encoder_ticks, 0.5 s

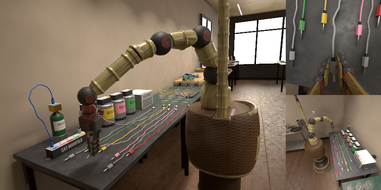R joints -52 28 57 40 -13 55 -39, 502 521 836, 14 -11 -98, -98 -14 -13, 16. Torso joints 209. Base. Camera -141 1105 1265, 50 -84 -21, -87 -50 -6
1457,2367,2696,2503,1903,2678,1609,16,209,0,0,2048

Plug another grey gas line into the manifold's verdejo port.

1410,2313,2726,2543,1513,2731,1631,0,209,0,0,2048
